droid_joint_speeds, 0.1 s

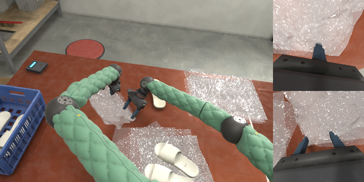R joints 73 -21 -88 36 109 -75 -83, 757 480 17, -40 43 -81, 73 69 0, 72. L joints 91 56 -114 73 89 -63 150, 893 612 15, 12 11 -99, 74 65 16, 0. Torso joints 490. Camera -11 397 1004, 69 4 -72, 13 -99 7

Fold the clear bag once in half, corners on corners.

[0.00, 0.00, 0.00, 0.00, 0.00, 0.00, 0.00, 0.35, 0.00, 0.00, 0.00, 0.00, 0.00, 0.00, 0.00, 1.00, 0.000]
